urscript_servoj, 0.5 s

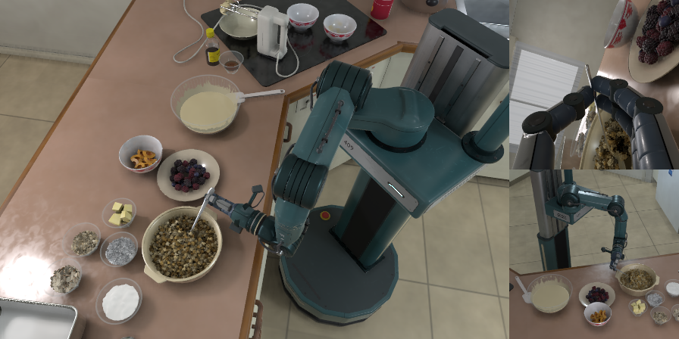R joints 44 -73 92 90 -85 90 -20, 482 -178 100, 41 -91 0, -34 -15 -93, 0, tips 0 -5 121, 10 4 122, -10 7 124. Torso joints 854. Camera 657 278 938, -32 -46 -83, -82 57 0
servoj([0.7738, -1.2809, 1.6103, 1.5678, -1.4912, 1.5664, -0.3456])
rq_move(255)
set_thumb([0.000, -0.005, 0.121])
set_index([0.010, 0.004, 0.122])
set_middle([-0.010, 0.007, 0.124])
set_torso([0.854])

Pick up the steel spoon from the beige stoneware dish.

servoj([0.7971, -1.3063, 1.4722, 1.6875, -1.4903, 1.5738, -0.3635])
set_thumb([0.000, 0.017, 0.106])
set_index([0.010, -0.013, 0.112])
set_middle([-0.010, -0.016, 0.110])
